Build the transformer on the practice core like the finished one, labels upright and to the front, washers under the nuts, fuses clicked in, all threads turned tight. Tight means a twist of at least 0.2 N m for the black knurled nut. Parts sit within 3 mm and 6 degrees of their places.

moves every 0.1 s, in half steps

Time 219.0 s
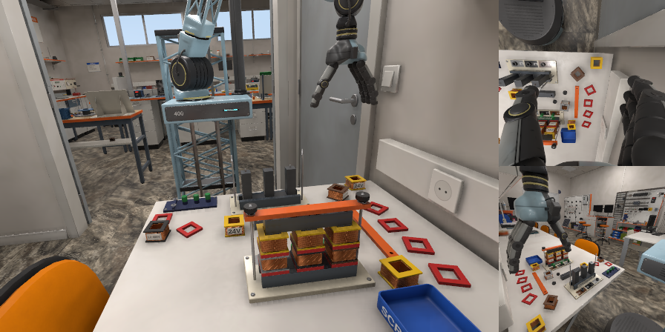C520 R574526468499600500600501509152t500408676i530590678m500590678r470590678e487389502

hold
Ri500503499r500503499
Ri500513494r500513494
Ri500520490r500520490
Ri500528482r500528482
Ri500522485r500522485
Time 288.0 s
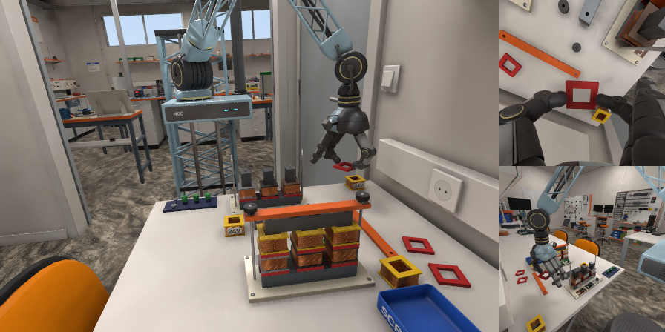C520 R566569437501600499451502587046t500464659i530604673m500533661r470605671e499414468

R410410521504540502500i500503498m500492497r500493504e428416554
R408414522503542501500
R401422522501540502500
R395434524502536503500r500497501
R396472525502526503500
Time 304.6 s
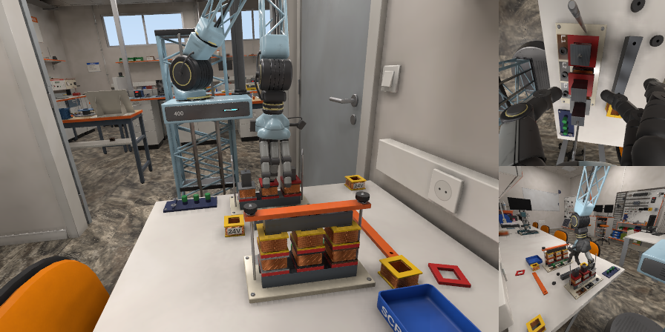C520 R512570442493599508511509401072t500451675i530613666m500546677r470615665e512405497

R561436434493500490500i500511492r500511491e487484516
R579450414492500488500i500508493e498500497
R583460409491500487500i500504496r500504496e503508486
R583470409490500485500r500502498e505516475
R583480406489502484500e507520468
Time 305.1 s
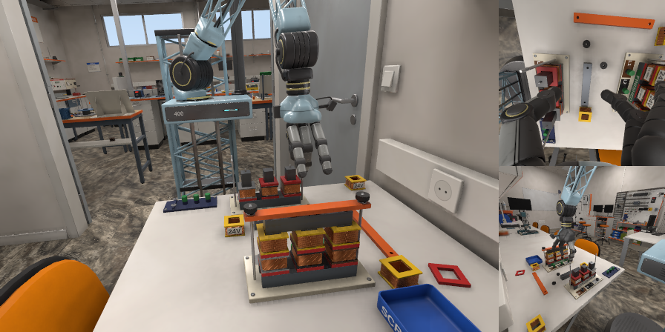C520 R533559419504600501511500401072t500451676i530624657m500546678r470624657e511405497

R585490405488502482500i500501499e510526462
R586498407486502483500r500501500
R585506408486502483500
R586510407488504482500
R583520406488504482500
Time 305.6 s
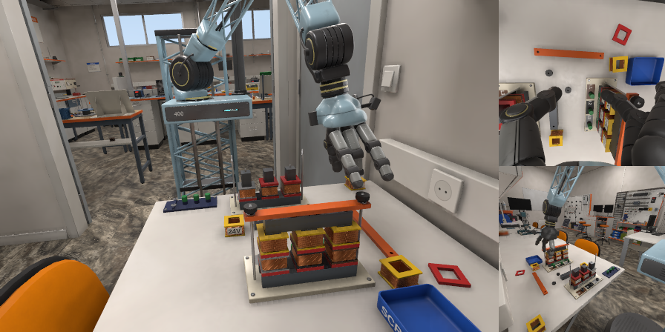C520 R556559394517598490508489401072t500451676i530624657m500546678r470625657e516415486

R583528406489504484500
R583536409488504486500e527566445
R581540410488504486500e530576445
R582548412492502488500e532590444
R581554413e530604441
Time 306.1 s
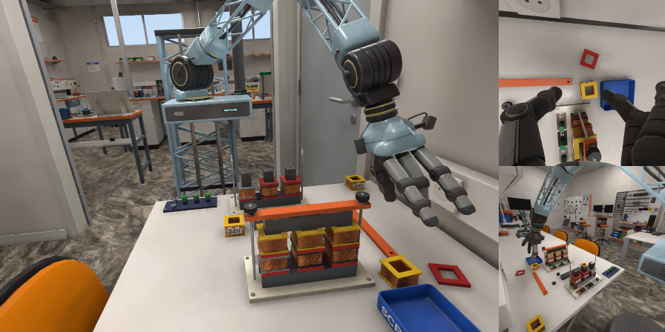C520 R578569370526595483505481402072t500451676i530624657m500546678r470625657e524434471

R577562415e512606426
R575566419e495610416
R566568423e487612421
R559568435e487614431
R545558452e490596451
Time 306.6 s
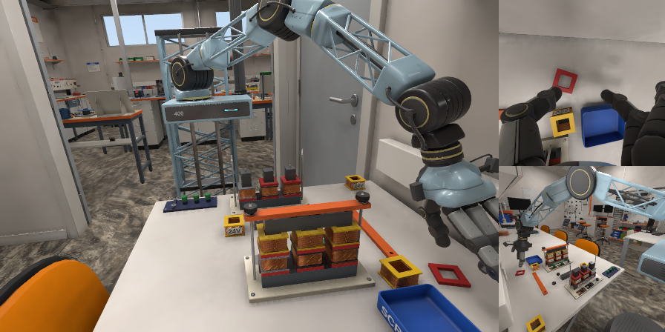C520 R596586351526595483505481402072t500451676i530624657m500546678r470625657e525465452

R526542467
R511524485
R504510495
hold
hold
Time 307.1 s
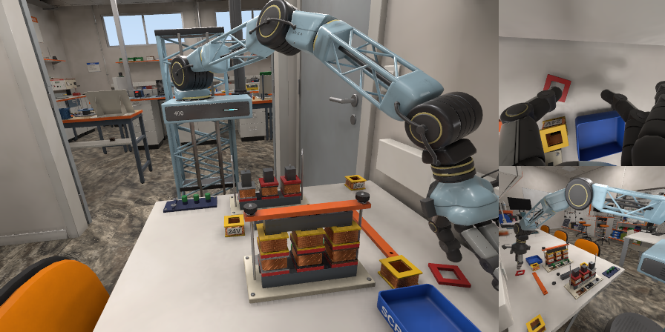C520 R599590348527595482505480402072t500451676i530624657m500546678r470625657e524475448

R498520501
R496536501499500498500
R496544501
R497536499
R500526500
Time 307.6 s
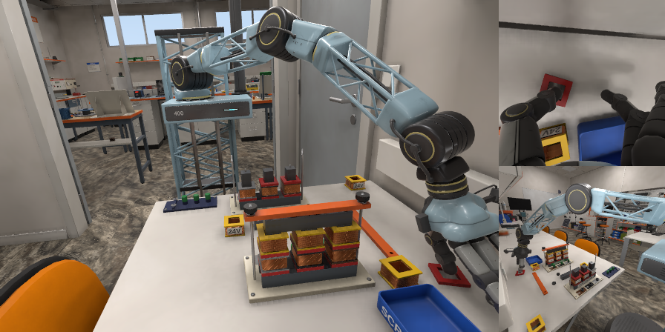C520 R598599348527594482505480402072t500451676i530624657m500546678r470625657e524479447

R500518500
R494508502
R485508503
R473508504
R463508506
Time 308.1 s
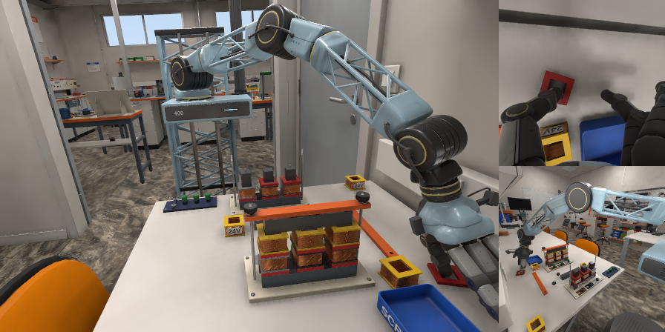C520 R595600349528594482504480402070t500453675i530624657m500546678r470625657e523478447

R463506506t500497501
R468506507
Rt500496501
R496506501
R500500500t500496501
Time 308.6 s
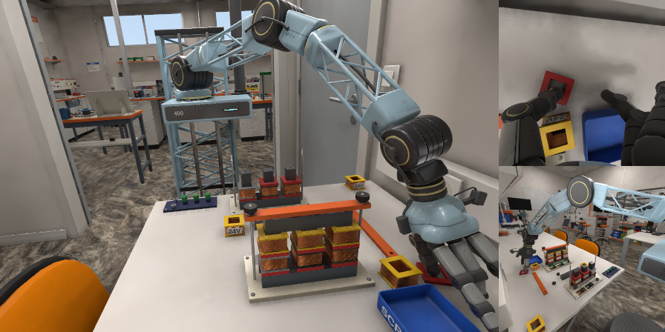C520 R591600349528594482504480402070t500453676i530624657m500546678r470625657e521473446

R500492500t500496501
R501478502
R500468500t500499500
R500474500t500501499
Rt500502499
